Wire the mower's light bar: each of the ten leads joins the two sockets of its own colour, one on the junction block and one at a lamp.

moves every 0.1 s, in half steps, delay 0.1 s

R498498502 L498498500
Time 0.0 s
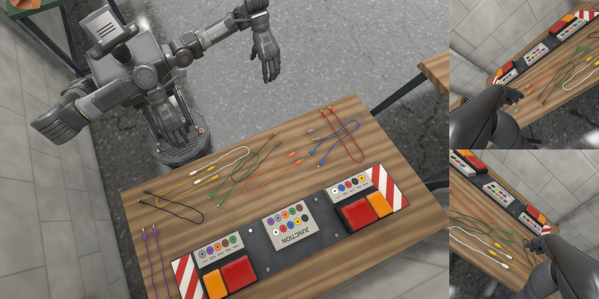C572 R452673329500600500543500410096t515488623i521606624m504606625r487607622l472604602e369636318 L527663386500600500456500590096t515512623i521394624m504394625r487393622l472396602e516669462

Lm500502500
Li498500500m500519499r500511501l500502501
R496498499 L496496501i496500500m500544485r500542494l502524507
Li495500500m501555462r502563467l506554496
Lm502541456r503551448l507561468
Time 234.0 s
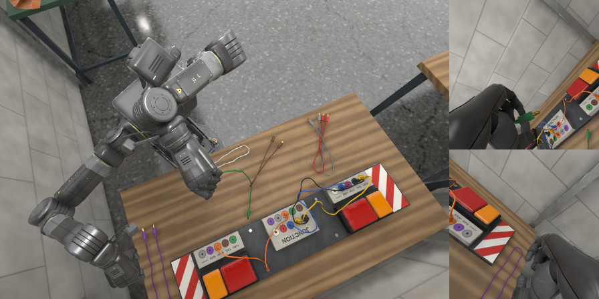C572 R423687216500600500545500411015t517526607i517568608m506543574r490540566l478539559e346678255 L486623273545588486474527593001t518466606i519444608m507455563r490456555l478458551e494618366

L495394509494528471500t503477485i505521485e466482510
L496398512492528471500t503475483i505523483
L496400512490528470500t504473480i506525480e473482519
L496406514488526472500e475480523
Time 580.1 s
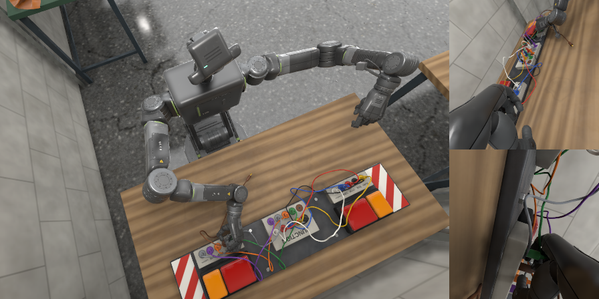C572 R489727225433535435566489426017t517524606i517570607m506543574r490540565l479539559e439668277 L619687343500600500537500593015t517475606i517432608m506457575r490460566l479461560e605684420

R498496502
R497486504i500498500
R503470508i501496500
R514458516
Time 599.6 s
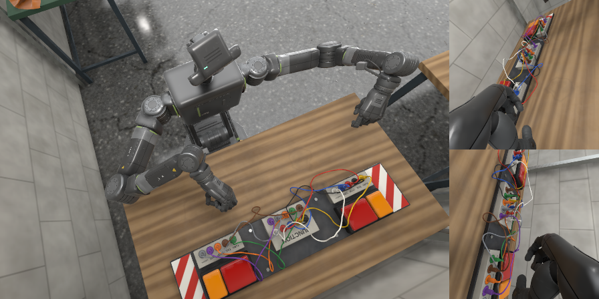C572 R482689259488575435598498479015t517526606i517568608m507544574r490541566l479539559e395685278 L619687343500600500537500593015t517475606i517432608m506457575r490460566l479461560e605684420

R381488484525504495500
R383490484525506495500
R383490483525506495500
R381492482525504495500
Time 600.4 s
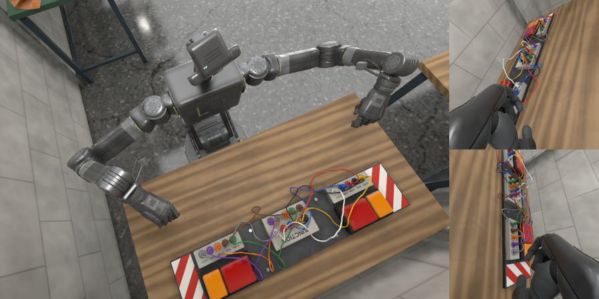C572 R434686252492594466596498472015t517526606i517568608m507544574r490541566l479539559e359685304 L619687343500600500537500593015t517475606i517432608m506457575r490460566l479461560e605684420

R383496483529506492500
R382498480531506492500
R391500482534506490500
R409500484536508491500
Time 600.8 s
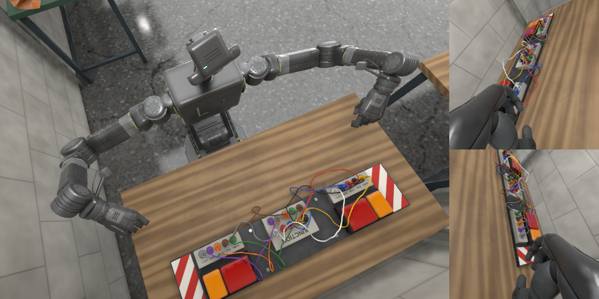C572 R410686249497599487595499468015t517526606i517568608m507544574r490541566l479539559e354683312 L619687343500600500537500593015t517475606i517432608m506457575r490460566l479461560e605684420

R443500490527506492500e506496489
R474500495e505498493
R494498499504500501500e500496498
hold
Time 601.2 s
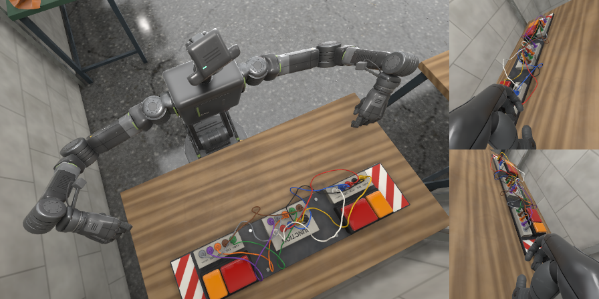C572 R403687248501600500594499466015t517526606i517568608m507544574r490541566l479539559e354683311 L619687343500600500537500593015t517475606i517432608m506457575r490460566l479461560e605684420

R502498502
hold
hold
R500498500
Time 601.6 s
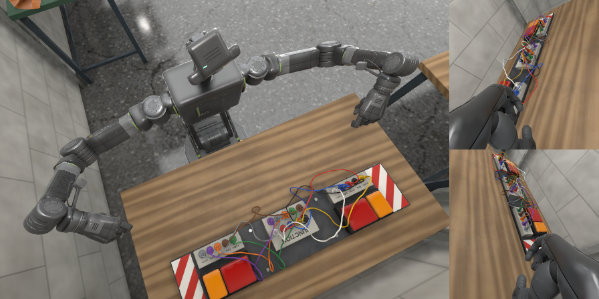C572 R403687248500600500594500466015t517526606i517568608m507544574r490541566l479539559e354683311 L619687343500600500537500593015t517475606i517432608m506457575r490460566l479461560e605684420

hold
hold
hold
hold
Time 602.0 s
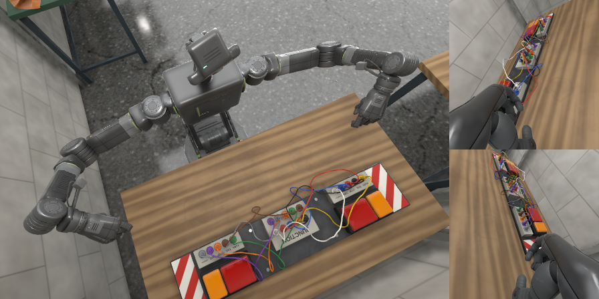C572 R403687248500600500594500466015t517526606i517568608m507544574r490541566l479539559e355683311 L619687343500600500537500593015t517475606i517432608m506457575r490460566l479461560e605684420

hold
hold
hold
hold
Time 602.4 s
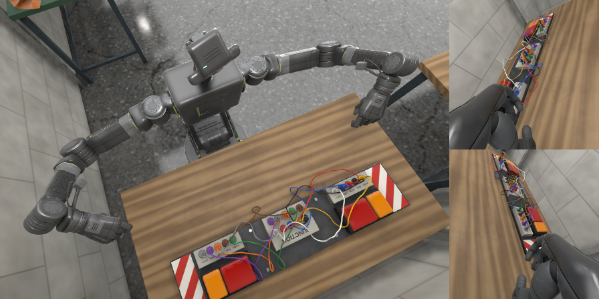C572 R403687248500600500594500466015t517526606i517568608m507544574r490541566l479539559e355683311 L619687343500600500537500593015t517475606i517432608m506457575r490460566l479461560e605684420

done
